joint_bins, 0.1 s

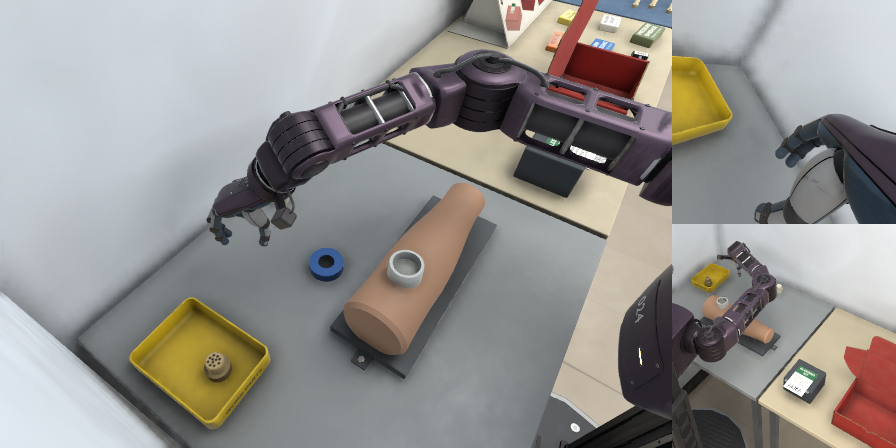R joints 93 13 -92 71 67 -62 48, 631 41 881, 0 1 -100, 96 28 0, 45, tips 12 11 104, 20 68 106, 5 68 105, -8 34 56, -18 33 50. Torso joints 535. Camera 338 332 1368, 28 -59 -76, -90 -43 0

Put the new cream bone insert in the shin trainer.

127 137 130 127 131 130 117 141 128 128 128 128 128 128 128 128 128 128 128 128 128 128 128 129
